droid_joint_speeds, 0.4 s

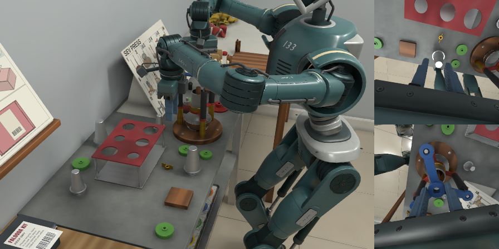R joints 102 41 -85 119 104 -97 -21, 366 -130 246, 0 -1 -100, 99 17 0, 33. L joints 105 33 -97 97 103 -89 44, 463 117 222, 0 0 -100, -34 -94 0, 32. Torso joints 386. Base. Camera 471 1159 828, -4 -85 -53, -100 5 1

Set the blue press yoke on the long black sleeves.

[-0.09, 0.02, -0.06, 0.04, -0.12, 0.08, 0.00, 0.79, 0.00, 0.00, 0.00, -0.01, 0.00, 0.00, 0.00, 0.71, 0.001, 0.000, 0.000, 0.000]
